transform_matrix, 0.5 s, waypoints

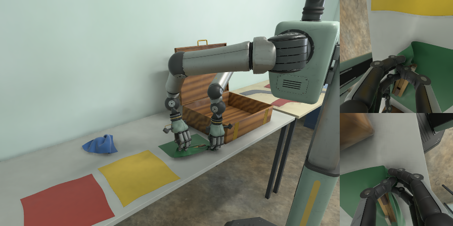R 360 20 20, -2 2 -100, -85 53 3, 0, tips 0 -10 143, 23 -8 141, 0 6 148, -23 -10 141. L 457 170 56, -42 10 -90, 87 -23 -43, 0, tips 0 8 144, 23 10 141, 0 -8 148, -23 7 141. Base. Camera -56 1012 684, 53 -74 -41, -81 -59 2
right matrix: -0.532 -0.847 -0.022 0.360 -0.847 0.531 0.019 0.020 -0.004 0.029 -1.000 0.020; gripper: 0.000; thumb: 0.000 -0.010 0.143; index: 0.023 -0.008 0.141; middle: 0.000 0.006 0.148; ring: -0.023 -0.010 0.141
left matrix: 0.251 0.874 -0.415 0.457 0.968 -0.229 0.104 0.170 -0.004 -0.428 -0.904 0.056; gripper: 0.000; thumb: 0.000 0.008 0.144; index: 0.023 0.010 0.141; middle: 0.000 -0.008 0.148; ring: -0.023 0.007 0.141
base: 0.000 0.000 0.000

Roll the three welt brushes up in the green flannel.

right matrix: -0.505 -0.862 -0.047 0.361 -0.863 0.504 0.027 0.018 0.001 0.054 -0.999 0.037; thumb: 0.000 0.010 0.132; index: 0.023 -0.009 0.141; middle: 0.000 -0.014 0.139; ring: -0.023 -0.011 0.140
left matrix: 0.251 0.875 -0.415 0.457 0.968 -0.229 0.104 0.170 -0.004 -0.428 -0.904 0.057; thumb: 0.000 -0.014 0.131; index: 0.023 0.012 0.140; middle: 0.000 0.012 0.139; ring: -0.023 0.008 0.141
